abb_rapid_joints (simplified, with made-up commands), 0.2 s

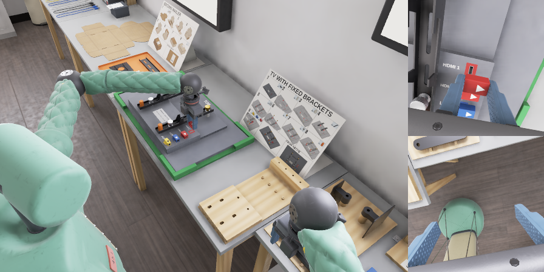R joints 103 68 -79 134 -71 103 -112, 519 -293 289, 0 0 -100, 0 -100 0, 110. L joints 75 71 -72 115 87 -95 43, 671 427 107, 0 0 -100, 0 -100 0, 33. Torso joints 577. Camera 161 -462 1019, 39 61 -69, 84 -54 0
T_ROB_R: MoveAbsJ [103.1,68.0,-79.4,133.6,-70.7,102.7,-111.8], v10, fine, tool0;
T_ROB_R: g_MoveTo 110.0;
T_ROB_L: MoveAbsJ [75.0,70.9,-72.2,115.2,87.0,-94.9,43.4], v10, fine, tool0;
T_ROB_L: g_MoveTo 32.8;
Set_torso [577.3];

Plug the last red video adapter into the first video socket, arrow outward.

T_ROB_L: MoveAbsJ [73.8,70.9,-72.6,115.1,85.9,-93.6,43.2], v30, fine, tool0;
T_ROB_L: g_MoveTo 22.8;
